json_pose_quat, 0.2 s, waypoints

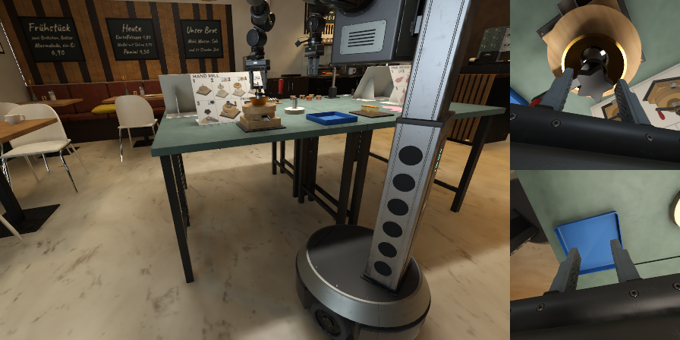R 436 -225 1031, 0 0 -100, 88 -48 0, 42. L 583 27 976, 0 0 -100, 95 31 0, 57. Base. Camera -248 892 1049, 65 -64 -40, -71 -70 -4
{"right": {"position": [0.436, -0.225, 1.031], "rotation": [0.000, -0.860, -0.510, -0.001], "gripper": 0.042}, "left": {"position": [0.583, 0.027, 0.976], "rotation": [0.000, 0.588, 0.809, -0.001], "gripper": 0.057}, "base": [0.000, 0.000, 0.000]}

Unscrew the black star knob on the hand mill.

{"left": {"position": [0.583, 0.027, 0.977], "rotation": [0.002, 0.790, 0.613, -0.001]}}
